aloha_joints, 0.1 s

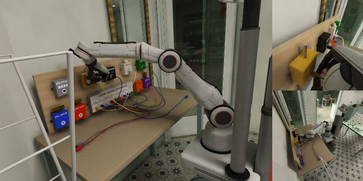R joints -32 33 51 -79 108 86, 748 223 227, 44 6 -89, 15 -99 0, 1, tips 25 51 154, 26 82 156, 9 64 89, -14 61 80, -31 59 73. Torso joints 326. Base. Camera -161 821 485, 65 -70 -30, -75 -65 -10
[-0.557, 0.582, 0.886, -1.374, 1.889, 1.496, 0.01, 0.025, 0.051, 0.154, 0.026, 0.082, 0.156, 0.009, 0.064, 0.089, -0.014, 0.061, 0.080, -0.031, 0.059, 0.073, 0.326, 0.000, 0.000, 0.000]

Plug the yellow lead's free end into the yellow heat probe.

[-0.552, 0.615, 0.838, -1.378, 1.897, 1.473, 0.00, 0.029, 0.069, 0.145, 0.030, 0.063, 0.145, 0.009, 0.064, 0.089, -0.014, 0.061, 0.079, -0.031, 0.059, 0.072, 0.326, 0.000, 0.000, 0.000]
